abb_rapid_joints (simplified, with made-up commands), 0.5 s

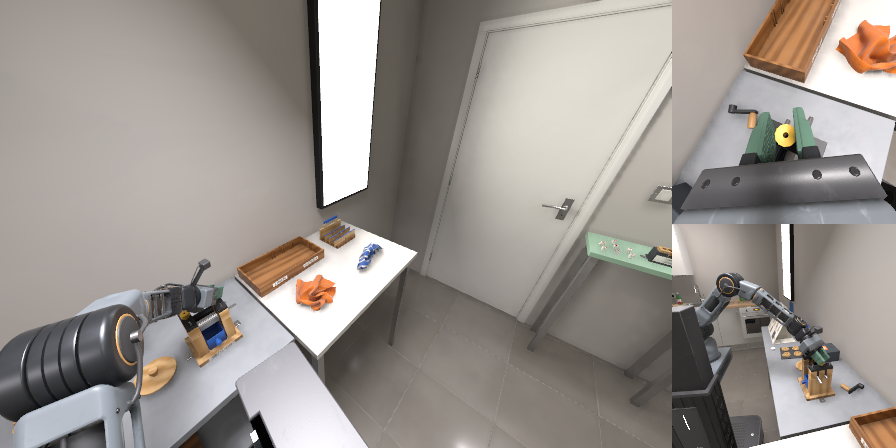R joints 101 40 90 -84 31 -71, -156 -594 199, -62 -51 -59, -63 78 0, 24. Torso joints 577. Base. Head -130 29. Camera -118 96 771, -56 -67 -49, -77 64 0
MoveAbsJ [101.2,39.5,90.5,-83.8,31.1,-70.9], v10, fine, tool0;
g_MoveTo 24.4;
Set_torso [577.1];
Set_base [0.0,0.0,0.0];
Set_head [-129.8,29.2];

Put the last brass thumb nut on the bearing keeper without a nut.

MoveAbsJ [101.1,39.6,90.8,-84.6,31.1,-70.0], v10, fine, tool0;
g_MoveTo 0.0;
